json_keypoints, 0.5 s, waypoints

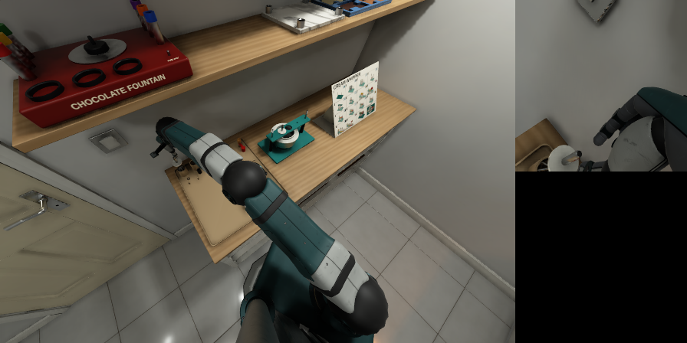R 269 754 174, 0 0 -100, 29 96 0, 13, tips 15 27 124, 15 66 125, 6 44 74. Base. Head 26 58. Camera 2 203 782, 48 23 -85, 43 -90 0
{"arm": {"points": [269.6, 754.3, 293.7, 264.7, 738.2, 173.8, 274.2, 769.8, 173.7], "thumb": [15.4, 26.9, 124.3], "index": [15.3, 66.1, 125.3], "middle": [6.5, 43.7, 73.8]}, "base": [0.0, 0.0, 0.000], "head": [0.446, 1.012]}

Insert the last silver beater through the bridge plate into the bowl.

{"arm": {"points": [265.3, 757.7, 252.5, 260.6, 741.8, 132.5, 269.9, 773.6, 132.5], "thumb": [15.5, 26.8, 124.3], "index": [15.7, 65.4, 125.2], "middle": [6.4, 43.8, 73.8]}, "head": [0.444, 1.011]}
